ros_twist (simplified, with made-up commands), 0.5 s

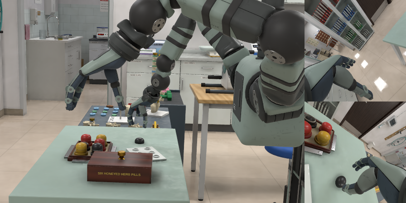R 438 -409 79, -1 0 -100, 80 -61 -1, 53, tips 12 6 105, 20 72 105, 5 72 106, -9 34 56. L 467 377 309, 0 0 -100, -100 0 0, 81, tips 13 10 103, 18 -89 104, 3 -89 105, -11 -90 102. Base. Camera 329 1215 482, 3 -98 -19, -100 -4 3

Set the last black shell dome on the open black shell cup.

right_twist: {linear: {x: -0.013, y: -0.016, z: -0.035}, angular: {x: 0.00, y: 0.00, z: 0.00}}
right_gripper: {position: 0.053}
right_thumb: {thumb_x: 0.000, thumb_y: 0.000, thumb_z: 0.000}
right_index: {index_x: 0.000, index_y: 0.000, index_z: 0.000}
right_middle: {middle_x: 0.000, middle_y: 0.000, middle_z: 0.000}
right_ring: {ring_x: 0.000, ring_y: 0.000, ring_z: 0.000}
left_twist: {linear: {x: 0.001, y: -0.001, z: 0.000}, angular: {x: 0.00, y: 0.00, z: 0.00}}
left_gripper: {position: 0.081}
left_thumb: {thumb_x: 0.000, thumb_y: 0.000, thumb_z: 0.000}
left_index: {index_x: 0.000, index_y: 0.000, index_z: 0.000}
left_middle: {middle_x: 0.000, middle_y: 0.000, middle_z: 0.000}
left_ring: {ring_x: 0.000, ring_y: 0.000, ring_z: 0.000}
cmd_vel: {linear: {x: 0.000, y: 0.000}, angular: {z: 0.000}}
